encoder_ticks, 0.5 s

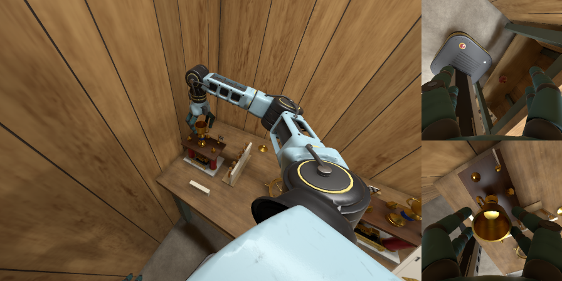R joints 72 58 -61 86 -101 103 -55, 517 -358 1043, 0 0 -100, -18 -98 0, 60, tips 18 -38 131, 19 38 131, -19 38 131, -19 -38 131. L joints -42 12 0 132 -150 80 -40, 239 171 787, 11 -37 -92, 67 -65 35, 112, tips 19 66 131, 19 -66 131, -19 -66 131, -19 66 131. Torso joints 750. Base. Head -42 45. Camera 113 -55 1453, 53 -47 -71, -67 -74 0
2872,2704,1354,3023,902,3221,1423,60,18,-38,131,19,38,131,-19,38,131,-19,-38,131,1573,2185,2045,3552,340,2963,1596,112,19,66,131,19,-66,131,-19,-66,131,-19,66,131,750,0,0,2048,1571,2559

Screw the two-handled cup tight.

2854,2698,1379,3021,892,3231,1957,60,19,-38,131,19,39,131,-19,38,132,-19,-39,131,1573,2185,2045,3552,340,2963,1596,112,19,66,131,19,-66,131,-19,-66,131,-19,66,131,750,0,0,2048,1571,2559
